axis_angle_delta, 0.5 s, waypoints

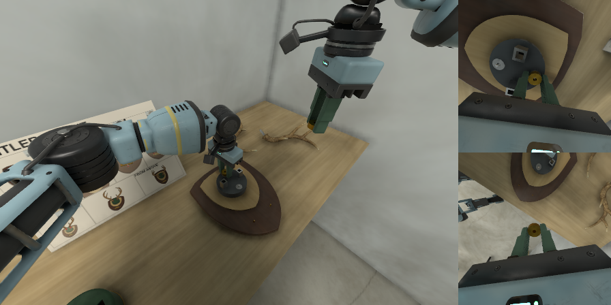R 457 -176 1194, 0 0 -100, 100 -1 0, 23. L 564 12 926, 1 -1 -100, 68 74 0, 25. Base. Head 0 42. Camera 174 0 1368, 74 0 -67, 0 -100 0

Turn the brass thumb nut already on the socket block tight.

right position: 0.0 0.0 0.0; rotation: 0.24 -0.97 -0.08 0.1; gripper: 1.4
left position: 0.0 0.2 0.0; rotation: 0.00 0.01 1.00 32.4; gripper: 3.6
base: 0.0 0.0 0.0
